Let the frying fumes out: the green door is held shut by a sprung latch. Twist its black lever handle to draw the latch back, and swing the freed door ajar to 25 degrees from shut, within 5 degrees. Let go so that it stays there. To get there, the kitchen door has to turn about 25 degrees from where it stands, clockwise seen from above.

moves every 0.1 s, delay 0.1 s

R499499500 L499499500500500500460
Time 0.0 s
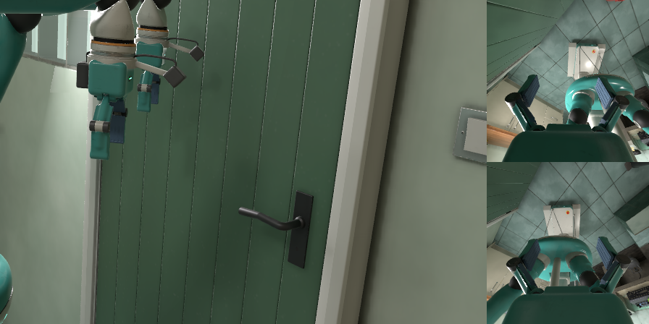C514 R455554469500600500500500400096e394509434 L455553558500600500500500400096e386510565

R499499498 L503501497502502500460
R497499495 L508504493505504499460
R494499489 L519510485508508498462
R491499483 L530518476511511498500
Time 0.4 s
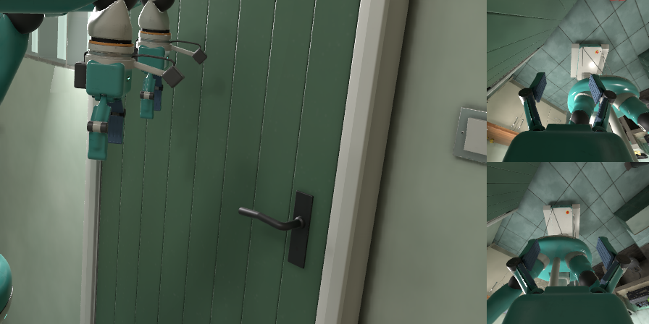C514 R454555467500600500500500400096e393509433 L458554556501600505495505400068e387510564

R489498480 L537522471513513497500
R488499479 L538523471514513497500
R490499483 L538524472514513497500
R493498489 L539525473514513496500
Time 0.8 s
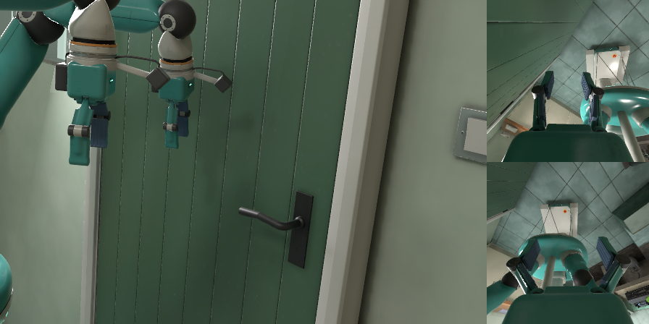C514 R450555458500600500500500400096e386508426 L477566543507596527475528407050e405515551

R496498494 L539526475513513496500
L540527478513513497500
L540529481514514497500
L540531485514514497500
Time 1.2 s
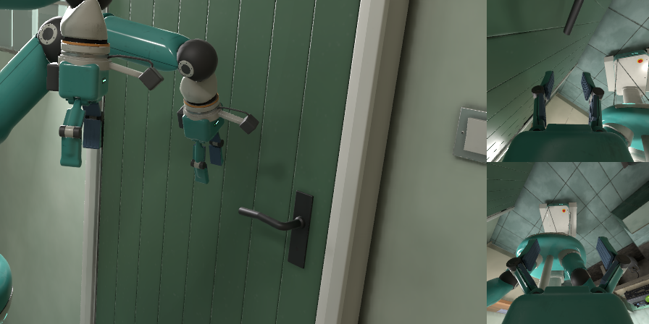C514 R449554456500600500500500400096e385508425 L493577535516590541460544419050e416522542

L538531491514513496500
L535531498514513496500
L529527503511511497500
L522522505507508498460
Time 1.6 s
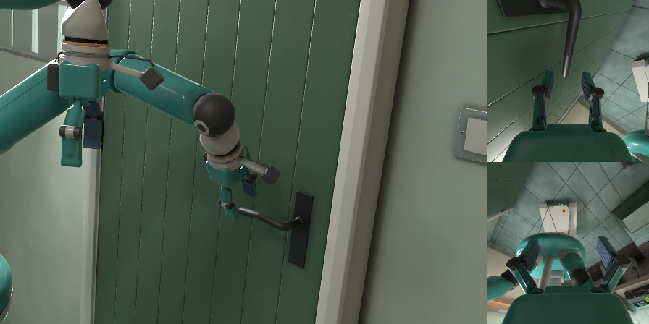C514 R449554456500600500500500400096e385508425 L509591532528579555448560440050e427534532

L515515506504504498460
L509509505501502499460
L504504502500501499460
L501500501500500499464
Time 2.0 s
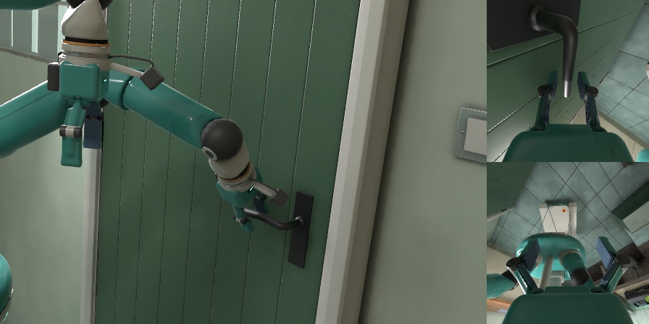C514 R449554456500600500500500400096e385508425 L515597534532576557445564446029e432540531

hold
hold
hold
hold
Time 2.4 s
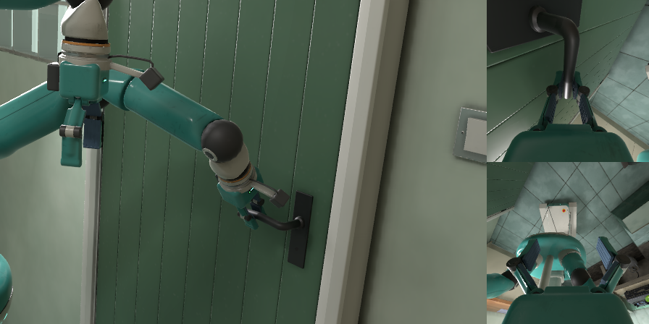C514 R449554456500600500500500400096e385508425 L515598534532575557446564446014e432540531

hold
hold
R499498500 L499498501
hold
L499497501
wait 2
L499500501497500497500
L499503501494500494500
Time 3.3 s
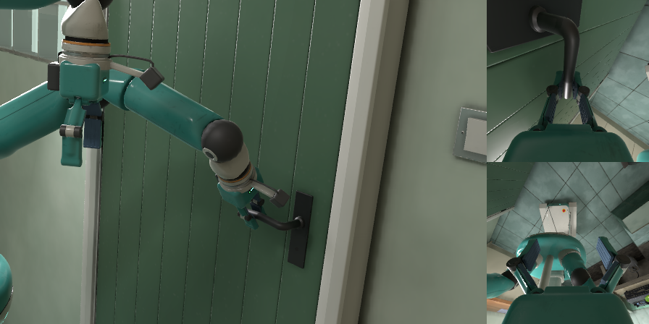C514 R449554456500600500500500400096e385508425 L515598534533576557446564445014e432540531

L500506500491500491500
L500509500488500489500
L501510499486500487500
L501510498486500487500
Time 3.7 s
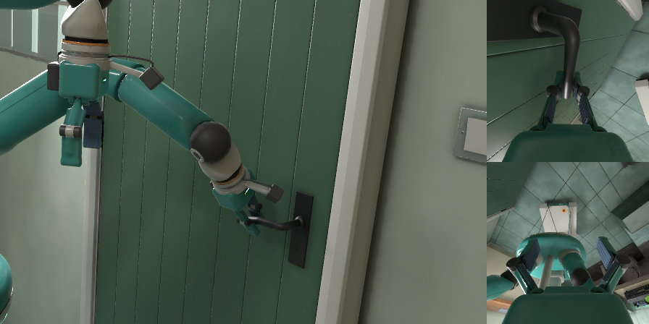C514 R449554456500600500500500400096e385508425 L516601534544577546456563436014e429535536

L502510498486500487500
L502509497486500488500
R499498501 L503509497486500488500
L503509496486500488500
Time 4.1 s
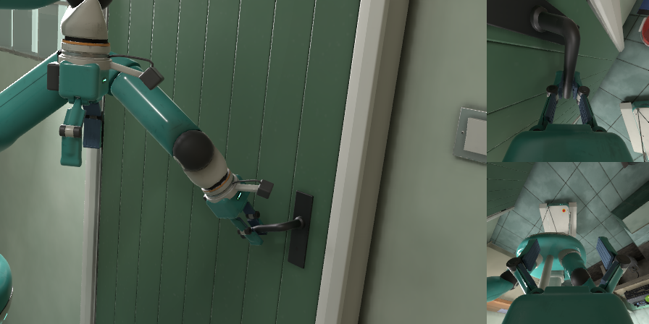C514 R449554456500600500500500400096e385508425 L517606532559574532467558425014e425531542

L502506497489500491500
L500504498493501495500
L496502496496501498500
L490501493497502499500
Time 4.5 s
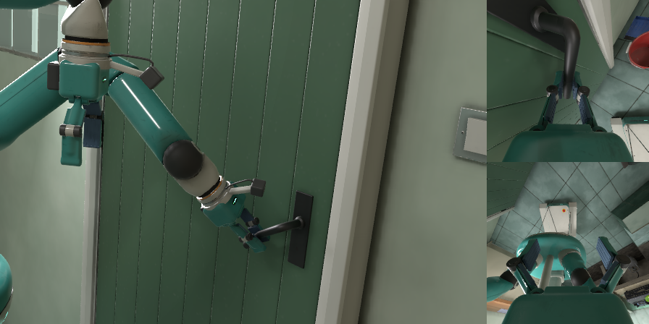C514 R449554456500600500500500400096e385508425 L518609531568570523474552419014e424530546

L480500486498504500500
L471500480499506500500
L463500475498507501500
L458500473499508501500
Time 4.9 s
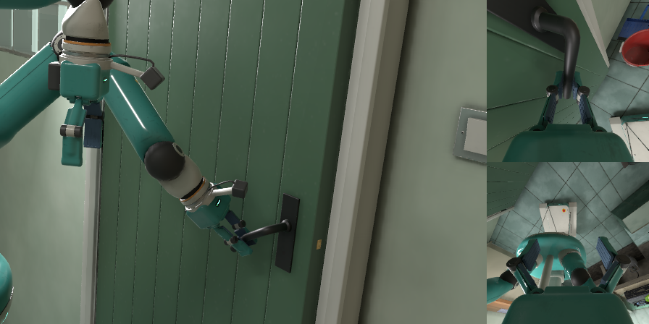C514 R449554456500600500500500400096e385508425 L509609524570569518468552421014e421526545

L456498475501508503500
L455496478505507505500
L455494481509507507500
L453492483512507509500
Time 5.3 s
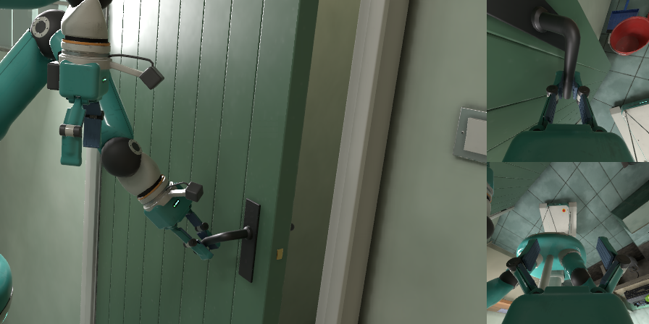C514 R449554456500600500500500400096e385508425 L491607513569572513456555429014e412519543

L453491484514507509500
L452490485514507509500
L453490486515507508500
L454489487515507507500
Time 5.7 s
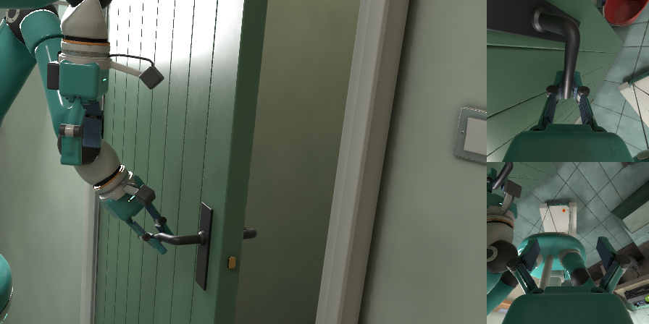C514 R449554456500600500500500400096e385508425 L471603506561577521440561448014e403513538

L460489490516506507500
L469489493515504506500
L480492495511502504500
L489495497507501503500
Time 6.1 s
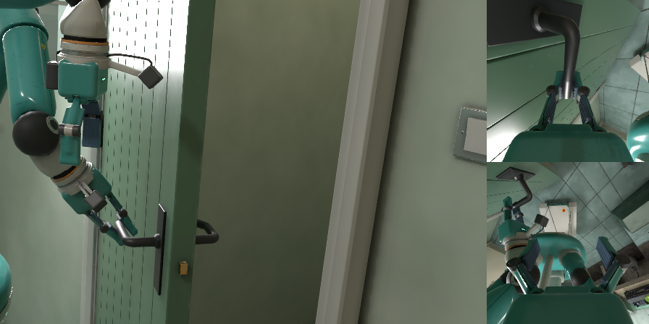C514 R449554456500600500500500400096e385508425 L455598501556576532430564469014e395510533

L495497498
hold
hold
L500499499502499501535
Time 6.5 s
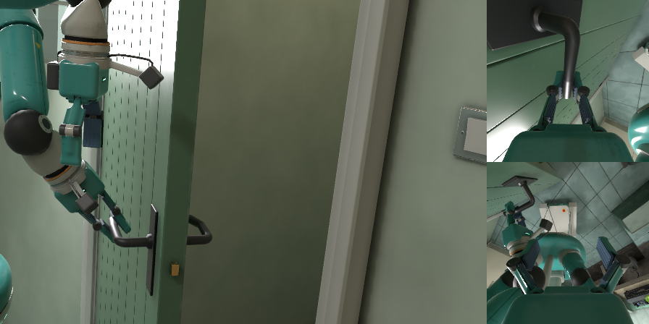C514 R449554456500600500500500400096e385508425 L453598501555576535429564472014e394510531

L500497499503499501500
R500499499 L499497499502499501500
L497495500
L490489503
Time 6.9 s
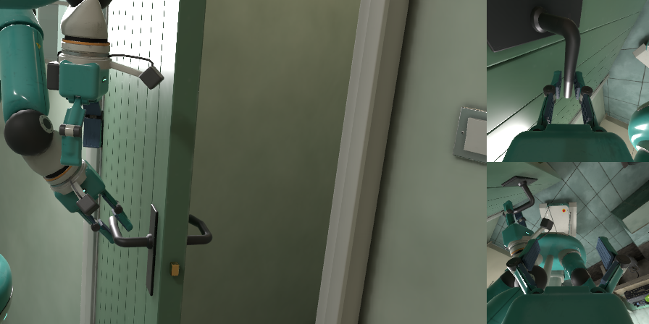C514 R449554456500600500500500400096e385508425 L453597501553576538428564473028e394510530

L482481505501500500540
L474473507500500500540
L469468509500500500535
L471470509
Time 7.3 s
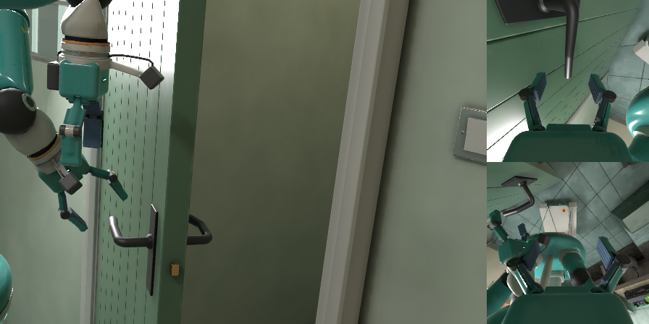C514 R449554456500600500500500400096e385508425 L445588503554575538428564474082e387507535

L476475507
L487486504
L496495501
hold
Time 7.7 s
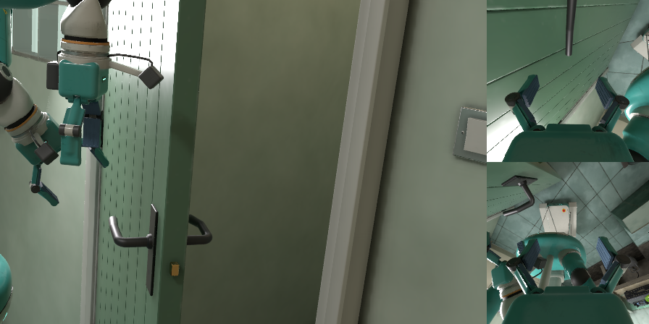C514 R449554456500600500500500400096e385508425 L436580505554575538428564474096e379505543

hold
hold
hold
hold
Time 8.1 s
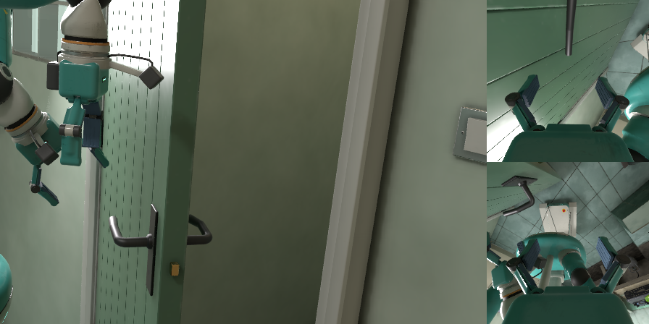C514 R449554456500600500500500400096e385508425 L436580505554575538428564474096e379505542

hold
hold
hold
hold
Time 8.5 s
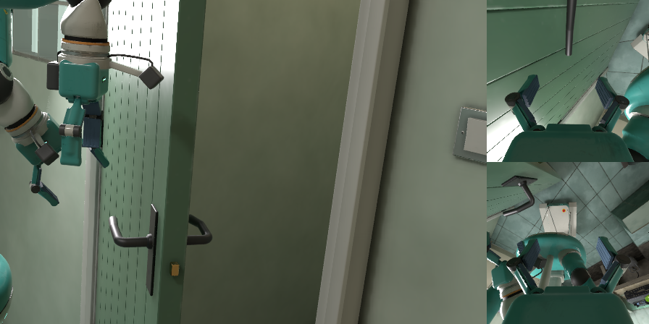C514 R449554456500600500500500400096e385508425 L436580505553575538428564474096e379505542

done
